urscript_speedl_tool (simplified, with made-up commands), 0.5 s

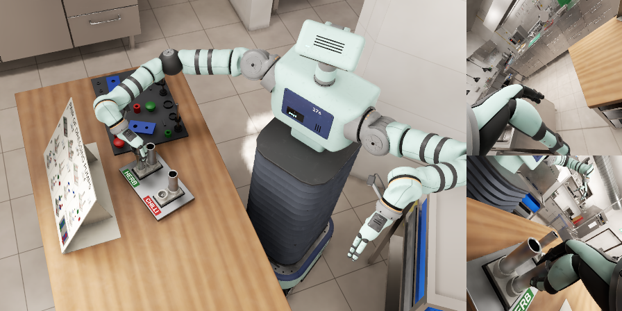R -237 1429 1033, 12 98 -13, 78 -17 -60, 18, tips 13 21 105, 18 52 105, 3 52 106. L 406 1178 596, 0 100 0, 62 0 79, 81, tips 13 10 103, 18 -89 104, 3 -90 105. Base. Camera 1544, 5 81 59, 100 -6 0

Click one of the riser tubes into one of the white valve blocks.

right: speedl(in_tool([0.001, -0.003, 0.027, 0.00, 0.02, 0.00]), a=5)
right: rq_move(246)
right: set_thumb([0.000, 0.000, 0.000])
right: set_index([0.000, 0.000, 0.000])
right: set_middle([0.000, 0.000, 0.000])
left: speedl(in_tool([-0.003, 0.003, 0.001, 0.00, 0.00, 0.00]), a=5)
left: rq_move(0)
left: set_thumb([0.000, 0.000, 0.000])
left: set_index([0.000, 0.000, 0.000])
left: set_middle([0.000, 0.000, 0.000])
set_base([0.000, 0.000, 0.000])
